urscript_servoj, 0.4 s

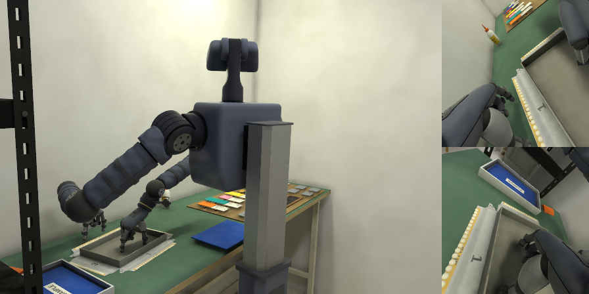R joints 66 -3 -112 85 59 -33 12, 335 204 17, 0 0 -100, -1 100 0, 53, tips 15 0 125, 15 93 125, 6 43 75, -10 40 66, -22 39 60. L joints 27 44 -34 80 83 -65 -62, 519 269 27, 0 -1 -100, -35 94 -1, 53, tips 14 -1 124, 15 -94 125, 6 -43 75, -10 -40 67, -22 -39 60. Torso joints 826. Base. Camera -765 835 583, 71 -69 -15, -69 -72 3
servoj([1.1582, -0.0562, -1.9480, 1.4832, 1.0276, -0.5748, 0.2057]) # right
rq_move(113) # right
set_thumb([0.015, 0.000, 0.125]) # right
set_index([0.015, 0.093, 0.125]) # right
set_middle([0.006, 0.043, 0.075]) # right
set_ring([-0.010, 0.040, 0.066]) # right
set_little([-0.022, 0.039, 0.060]) # right
servoj([0.4721, 0.7648, -0.5867, 1.4028, 1.4412, -1.1388, -1.0787]) # left
rq_move(115) # left
set_thumb([0.014, -0.001, 0.124]) # left
set_index([0.015, -0.094, 0.125]) # left
set_middle([0.006, -0.043, 0.075]) # left
set_ring([-0.010, -0.040, 0.067]) # left
set_little([-0.022, -0.039, 0.060]) # left
set_torso([0.826])
set_base([0.000, 0.000, 0.0000])

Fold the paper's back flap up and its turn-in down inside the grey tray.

servoj([1.1443, -0.0518, -1.9533, 1.4722, 1.0178, -0.5586, 0.2014]) # right
rq_move(182) # right
set_thumb([0.016, 0.018, 0.125]) # right
set_index([0.016, 0.071, 0.126]) # right
set_middle([0.007, 0.043, 0.072]) # right
set_ring([-0.010, 0.040, 0.063]) # right
set_little([-0.021, 0.039, 0.057]) # right
servoj([0.4388, 0.7603, -0.5696, 1.3894, 1.4589, -1.1025, -1.1080]) # left
rq_move(116) # left
set_thumb([0.015, -0.001, 0.125]) # left
set_little([-0.021, -0.039, 0.060]) # left
set_base([0.000, 0.000, 0.0004])
